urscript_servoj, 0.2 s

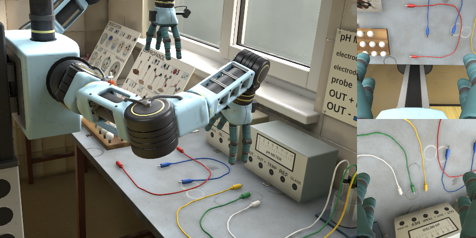R joints 62 87 -47 106 -72 97 118, 403 -377 218, 1 29 -96, 10 95 29, 112, tips 19 -66 131, 19 66 131, -19 66 131, -19 -66 131. L joints 134 9 -101 77 -47 97 -24, 412 -17 377, 0 0 -100, 0 -100 0, 112, tips 19 66 131, 19 -66 131, -19 -66 131, -19 66 131. Torso joints 637. Base. Camera -249 -1173 663, 50 79 -36, 85 -52 5
servoj([1.0757, 1.5206, -0.8272, 1.8579, -1.2508, 1.7002, 2.0547]) # right
rq_move(0) # right
set_thumb([0.019, -0.066, 0.131]) # right
set_index([0.019, 0.066, 0.131]) # right
set_middle([-0.019, 0.066, 0.131]) # right
set_ring([-0.019, -0.066, 0.131]) # right
servoj([2.3444, 0.1561, -1.7693, 1.3496, -0.8163, 1.6881, -0.4102]) # left
rq_move(0) # left
set_thumb([0.019, 0.066, 0.131]) # left
set_index([0.019, -0.066, 0.131]) # left
set_middle([-0.019, -0.066, 0.131]) # left
set_ring([-0.019, 0.066, 0.131]) # left
set_torso([0.637])
set_base([0.000, 0.000, 0.0000])

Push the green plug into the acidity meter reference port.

servoj([1.4793, 1.3681, -1.3010, 1.8362, -1.3816, 1.6750, 2.0461]) # right
servoj([2.3448, 0.1551, -1.7674, 1.3459, -0.8153, 1.6918, -0.4109]) # left
set_torso([0.635])
